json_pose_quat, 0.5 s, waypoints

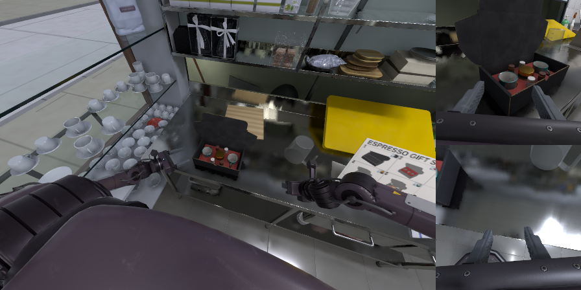R 471 -163 1025, 44 16 -88, 34 -94 1, 50. L 453 372 970, 82 -53 -22, -55 -83 -3, 77. Base. Head 23 52. Camera 123 31 1625, 56 24 -79, 39 -92 0
{"right": {"position": [0.471, -0.163, 1.025], "rotation": [0.039, -0.955, -0.171, -0.239], "gripper": 0.050}, "left": {"position": [0.453, 0.372, 0.970], "rotation": [0.169, 0.745, -0.233, 0.601], "gripper": 0.077}, "base": [0.000, 0.000, 0.000], "head": [0.403, 0.908]}

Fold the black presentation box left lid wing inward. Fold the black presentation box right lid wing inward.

{"right": {"position": [0.587, -0.062, 1.030], "rotation": [0.156, -0.844, -0.404, -0.317]}, "left": {"position": [0.556, 0.418, 1.022], "rotation": [0.234, 0.766, -0.419, 0.429], "gripper": 0.050}, "head": [0.401, 0.908]}
